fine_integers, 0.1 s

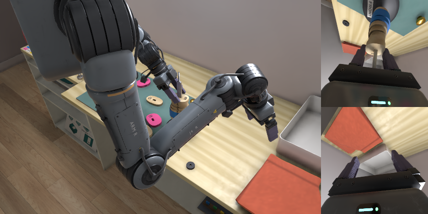R 469 -215 287, 34 0 -94, 0 100 0, 94. L 342 134 202, 39 -42 -82, 73 68 0, 50. Base. Camera -22 -716 948, 24 72 -65, 93 -37 -7
46906,-21462,28685,33,27926,-25,9400,34180,13367,20162,10170,23471,-3287,4967,0,0,0

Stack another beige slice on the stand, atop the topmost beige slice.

46899,-21487,28700,32,27927,-29,9400,34185,13357,20068,10208,23537,-3223,6467,11,12,2
